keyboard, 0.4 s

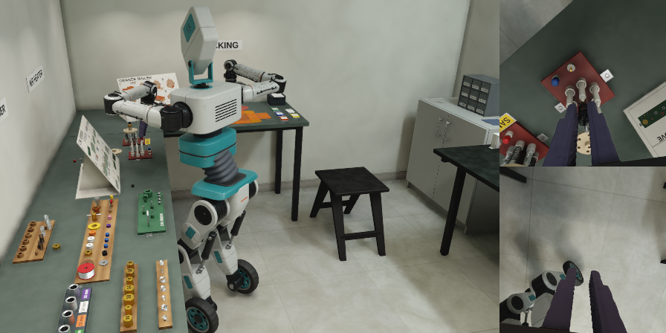R -99 717 2504, 2 100 -8, 97 0 23, 19. L -562 768 2223, -24 97 6, -29 -1 -96, 14. Base. Camera 899, 0 39 92, 100 -1 0

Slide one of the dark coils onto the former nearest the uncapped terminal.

L> f5 x1
